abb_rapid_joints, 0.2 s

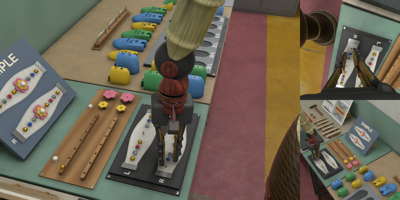R joints 5 11 45 107 1 17 69, 448 -31 40, 1 0 -100, 96 26 1, 21. Torso joints 257. Camera 362 523 651, 19 -77 -62, -97 -23 0
MoveAbsJ [4.6,10.6,44.9,107.1,0.9,16.8,69.3], vmax, fine, tool0;
g_MoveTo 21.4;
Set_torso [257.2];

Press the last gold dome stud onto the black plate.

MoveAbsJ [4.5,9.0,43.9,107.9,0.8,18.5,69.5], vmax, fine, tool0;
